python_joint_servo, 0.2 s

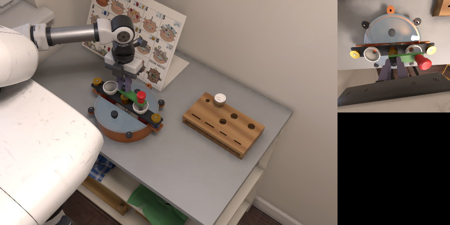R joints -79 99 85 123 75 93 127, 601 114 990, -11 -2 -99, 16 -99 0, 17. Torso joints 671. Base. Camera 10 -496 1949, 49 36 -80, 59 -80 1
arm.servo_j([-1.381, 1.734, 1.490, 2.139, 1.301, 1.618, 2.213])
arm.gripper.move(0.017)
torso.move(0.671)
base.move(0.000, 0.000, 0.000)

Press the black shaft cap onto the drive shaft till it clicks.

arm.servo_j([-1.378, 1.731, 1.495, 2.138, 1.305, 1.615, 2.212])
arm.gripper.move(0.000)
